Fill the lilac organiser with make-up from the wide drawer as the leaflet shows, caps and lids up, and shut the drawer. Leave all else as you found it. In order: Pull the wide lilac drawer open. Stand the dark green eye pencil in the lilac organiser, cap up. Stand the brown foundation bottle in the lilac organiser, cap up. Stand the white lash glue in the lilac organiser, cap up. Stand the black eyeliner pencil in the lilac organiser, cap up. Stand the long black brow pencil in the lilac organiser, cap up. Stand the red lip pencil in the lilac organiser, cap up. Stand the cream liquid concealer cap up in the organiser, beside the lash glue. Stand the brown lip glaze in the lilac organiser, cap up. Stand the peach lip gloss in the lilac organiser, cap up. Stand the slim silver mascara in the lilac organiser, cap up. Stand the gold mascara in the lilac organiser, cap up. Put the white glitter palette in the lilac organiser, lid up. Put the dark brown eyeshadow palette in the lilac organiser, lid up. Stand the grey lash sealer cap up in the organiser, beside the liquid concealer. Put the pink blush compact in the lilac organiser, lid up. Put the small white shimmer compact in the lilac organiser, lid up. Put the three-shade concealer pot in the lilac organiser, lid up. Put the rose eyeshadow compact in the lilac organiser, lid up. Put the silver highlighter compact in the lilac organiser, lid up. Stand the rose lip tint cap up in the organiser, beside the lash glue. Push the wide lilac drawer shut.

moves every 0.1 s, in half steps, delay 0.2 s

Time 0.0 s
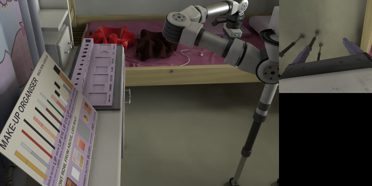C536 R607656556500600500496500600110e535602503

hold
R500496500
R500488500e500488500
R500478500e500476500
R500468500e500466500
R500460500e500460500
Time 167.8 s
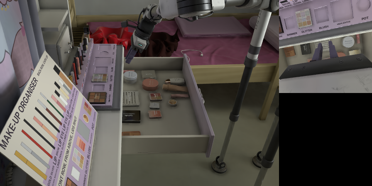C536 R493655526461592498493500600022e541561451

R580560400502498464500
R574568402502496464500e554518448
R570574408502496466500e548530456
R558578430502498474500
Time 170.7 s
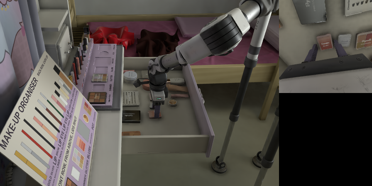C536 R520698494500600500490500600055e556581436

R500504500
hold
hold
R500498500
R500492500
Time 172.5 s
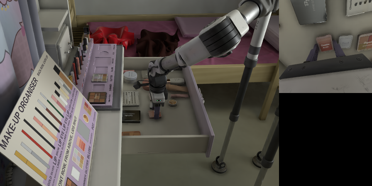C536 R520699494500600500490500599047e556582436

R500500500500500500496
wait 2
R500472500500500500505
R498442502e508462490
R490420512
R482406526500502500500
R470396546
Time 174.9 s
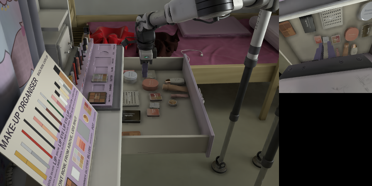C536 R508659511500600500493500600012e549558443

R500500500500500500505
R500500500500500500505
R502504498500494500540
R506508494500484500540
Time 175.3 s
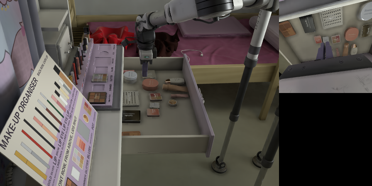C536 R508659511500600500493500600002e549558443

R510514490500470500540
R514520486500456500540
R516526484500446500540
R518528482500442500540
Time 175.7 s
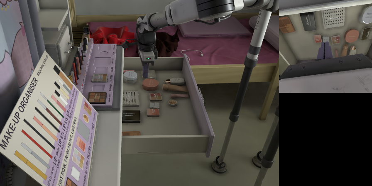C536 R509661510500600500477500597012e550560441

R518528482500442500528
R518528482500440500500
R518528480500440500500
R520526482500440500500
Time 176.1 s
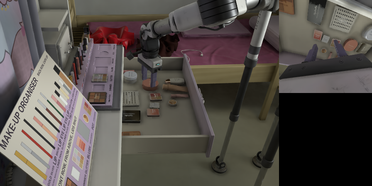C536 R513668505500600500433500575061e553564438

R520528482500440500500
R518528480500440500500
R518528482500440500500
R520528482500440500500
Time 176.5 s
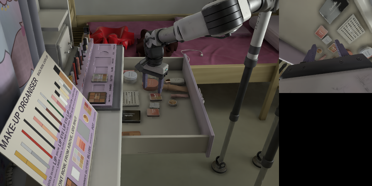C536 R517673502500600500410500543061e556569435

R514536484500448500500
R504550488500462500500
R494558494500478500500
R490558498
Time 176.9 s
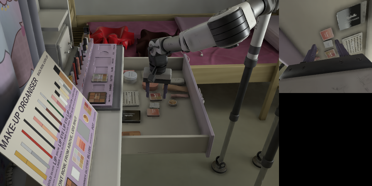C536 R520681498500600500400500503061e560577432

R490546498
hold
R498504500
hold
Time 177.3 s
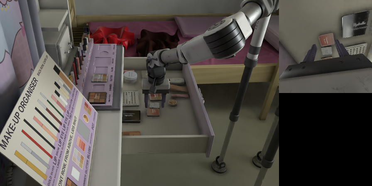C536 R518692497500600500400500496061e558583434

hold
R498510502
R496520502500498500500
R496526502
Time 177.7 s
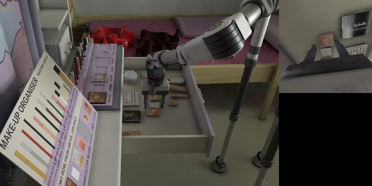C536 R518693498500600500400500497061e558584434

R498526500
R500526500
R500522500
R500514500
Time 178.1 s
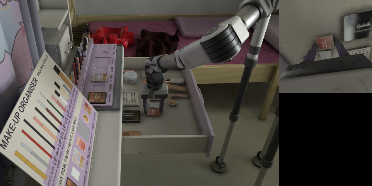C536 R517699498500600500400500496061e557588436

hold
hold
R500504500
R500506500
hold
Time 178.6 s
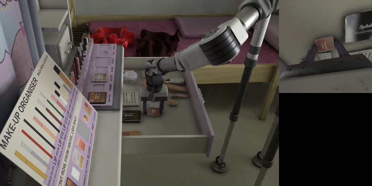C536 R517700498500600500400500496061e557589436

hold
R500498498
R500492500498500500500
R500492500
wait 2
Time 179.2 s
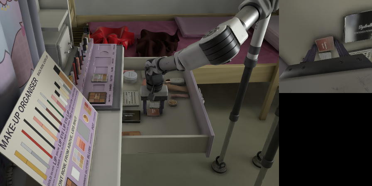C536 R517699498500600500400500496061e557588436

hold
R500500500500500500496
hold
R500500500500500500496
R500500500500500500496
hold
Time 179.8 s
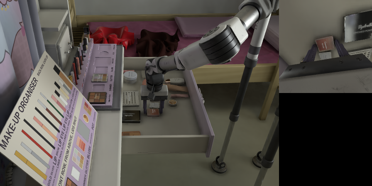C536 R517699498500600500400500496057e557588436

R500500500500500500496
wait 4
R500472500
R498444502e508466486
R492420510e504458490
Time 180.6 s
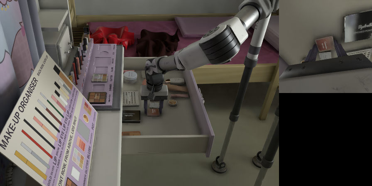C536 R517697498500600500400500496054e557586436

R484410522e494452498
R472398540502500500500e478446514
R460394556
R450398562
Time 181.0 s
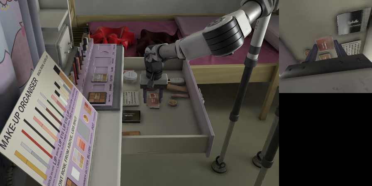C536 R514677503500600500400500496054e556576435

R442410562
R424432560
R408454558
R392476556
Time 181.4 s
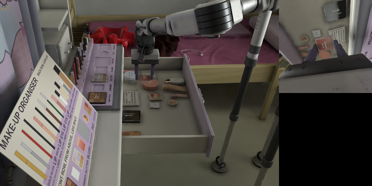C536 R503659514500600500400500496054e546567444

R384492552500502502500
R388500548
R396502542
R414512528
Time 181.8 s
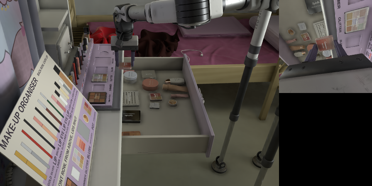C536 R480654526500600501400500497054e533570462

R436522512
R448530500
R458530496498500502500
R476520498
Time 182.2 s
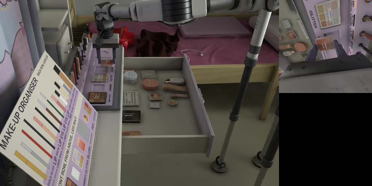C536 R462658532500600501400500497054e527576474

hold
hold
R500500498500500500496
hold
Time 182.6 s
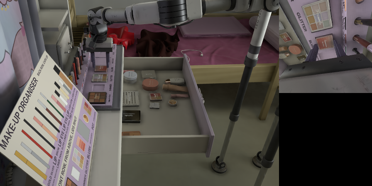C536 R458661532499600500400499497050e527578477

R500500500500500500496
R500500500500500500496
hold
R500500500500500500496
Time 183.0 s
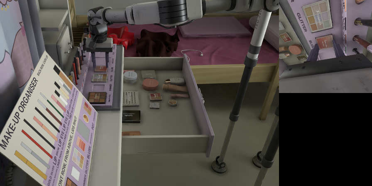C536 R458661532499600500400499497042e527578477

R500500500
R500500500500500500496
hold
R500500500500500500496
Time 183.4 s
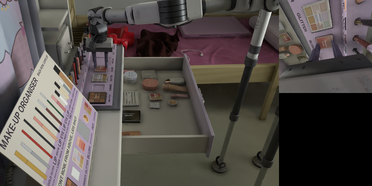C536 R458661532499600500400499497034e527578477

hold
R500500500500500500496
hold
R500500500500500500496
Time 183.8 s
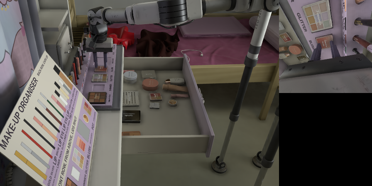C536 R458661532499600500400499497026e527578477

hold
R500500500500500500496
hold
R500500500500500500496
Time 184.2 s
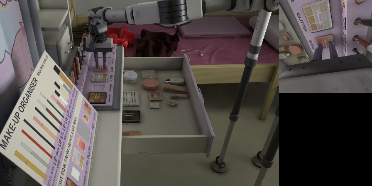C536 R458661532499600500400499497018e527578477

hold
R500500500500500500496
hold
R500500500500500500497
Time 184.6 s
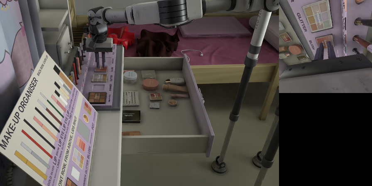C536 R458661532499600500400499497009e527578477

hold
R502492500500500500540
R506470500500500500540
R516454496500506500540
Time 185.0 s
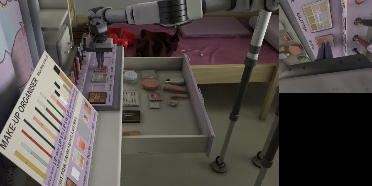C536 R458661532499600500400499497003e527577477

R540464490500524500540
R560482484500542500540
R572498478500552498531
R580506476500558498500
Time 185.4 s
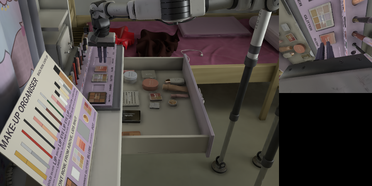C536 R465653530499600500400499509023e530572468

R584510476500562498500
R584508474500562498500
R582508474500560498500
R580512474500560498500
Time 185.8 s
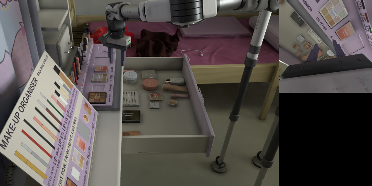C536 R482654525499600500414499551047e537569455

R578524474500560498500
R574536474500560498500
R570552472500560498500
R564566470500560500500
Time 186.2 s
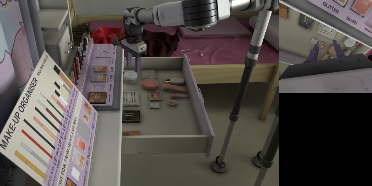C536 R499658519500600500446499584047e545568446

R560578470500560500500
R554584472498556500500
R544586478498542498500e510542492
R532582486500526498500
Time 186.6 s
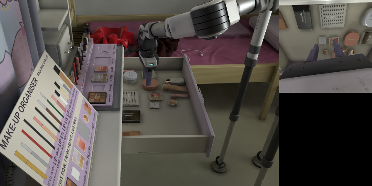C536 R513673512500600500488500599047e549573441

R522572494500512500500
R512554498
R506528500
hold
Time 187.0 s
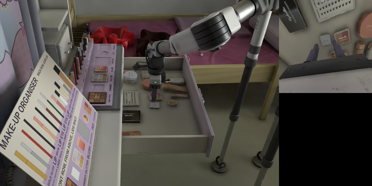C536 R519690510500600500505500600047e550583441

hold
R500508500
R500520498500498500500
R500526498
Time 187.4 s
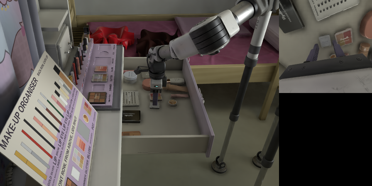C536 R520693510500600500505500600047e550584442

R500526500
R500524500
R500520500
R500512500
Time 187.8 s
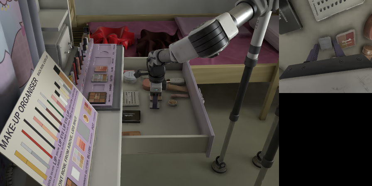C536 R520699510500600500504500600047e549587443

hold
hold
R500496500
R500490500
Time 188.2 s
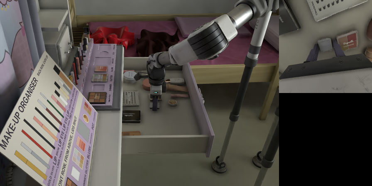C536 R520700510500600500504500600047e549588443

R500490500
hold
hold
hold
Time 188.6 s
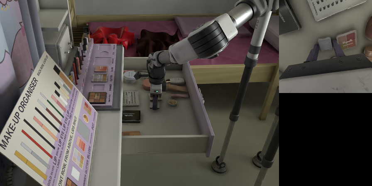C536 R520698510500600500504500600047e549587443

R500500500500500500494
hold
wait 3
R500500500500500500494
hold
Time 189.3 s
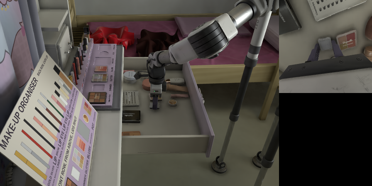C536 R520698510500600500504500600041e549587443

hold
hold
R500500500500500500494
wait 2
R500474500
R498446500e506470488
R492424496
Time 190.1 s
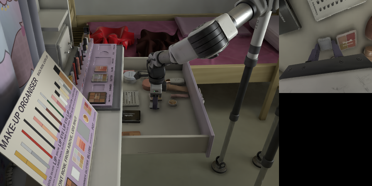C536 R520696510500600500504500600039e549586442

R484410492500498500500
R472394484500496500500
R460386478500496498500
R448394476502496498500
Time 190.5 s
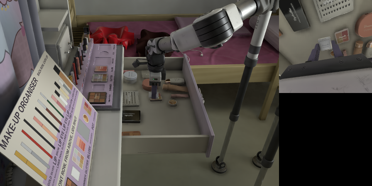C536 R516677508499600500503500600039e552572439

R438408474502496500500e514454492
R418434474500496500500
R400458474
R386480476500498500500
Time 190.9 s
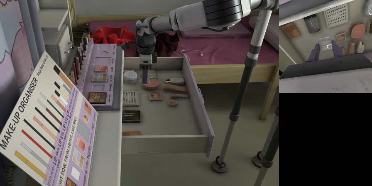C536 R503657502500600501500499600039e554561437

R378492476500496502500
R384500476
R396504480498498502500
R416512486
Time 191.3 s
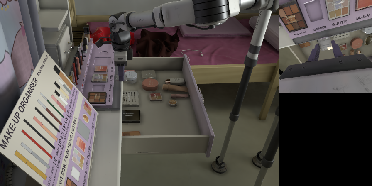C536 R475654497500600501498499600039e545565445

R438522492
R452530496
R460532498
R476520498
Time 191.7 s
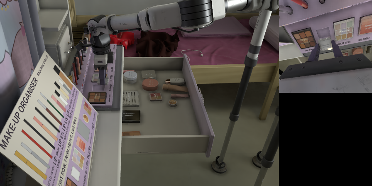C536 R462658495500600501498499600039e538571454

hold
hold
hold
R502510502500498498500
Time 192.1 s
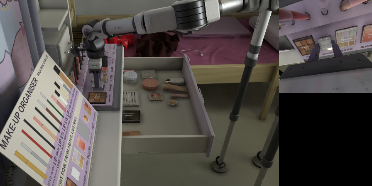C536 R459660495499600501498499600039e536573457

R504516502
R502518502
R500514502
R500510502
